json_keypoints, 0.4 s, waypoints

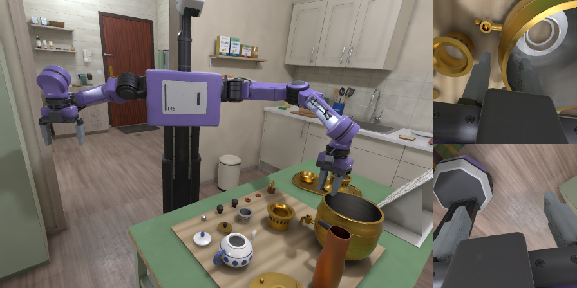R 319 -430 285, 0 0 -100, 0 -100 0, 94. L 571 462 196, 0 0 -100, 89 45 0, 35. Base. Camera 1160 -67 578, -92 20 -34, 19 98 6
{"right": {"points": [319.3, -430.3, 404.5, 319.3, -373.2, 284.5, 319.3, -487.2, 284.5]}, "left": {"points": [570.7, 461.3, 316.3, 595.4, 474.1, 196.4, 546.4, 449.2, 196.3]}, "base": [0.0, 0.0, 0.000]}

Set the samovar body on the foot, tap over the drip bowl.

{"right": {"points": [319.6, -430.1, 404.5, 319.6, -373.1, 284.5, 319.6, -487.1, 284.5]}, "left": {"points": [570.3, 461.3, 254.3, 595.1, 474.2, 134.4, 546.0, 449.3, 134.2]}}
